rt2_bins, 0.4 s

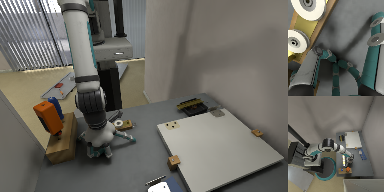R 585 -15 0, 0 0 -100, 95 -33 0, 11, tips 0 -13 133, 113 -37 129, 8 11 133, -8 11 132, -113 -37 129. Camera 923 31 493, -76 26 -59, 31 95 1

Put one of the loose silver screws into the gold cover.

0 128 128 128 128 128 128 255 128 130 127 128 128 128 127 127 128 129 127 128 128 128 128
